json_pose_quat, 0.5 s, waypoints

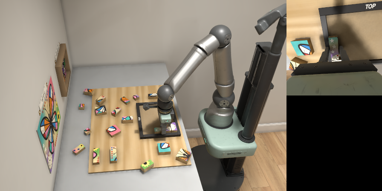R 394 167 40, 1 0 -100, 0 -100 0, 34. Base. Camera 597 1153 1066, -8 -77 -63, -100 10 1
{"arm": {"position": [0.394, 0.167, 0.040], "rotation": [0.000, 1.000, 0.002, 0.004], "gripper": 0.034}, "base": [0.000, 0.000, 0.000]}

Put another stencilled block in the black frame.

{"arm": {"position": [0.409, 0.156, 0.067], "rotation": [0.000, 1.000, -0.017, 0.004], "gripper": 0.066}}
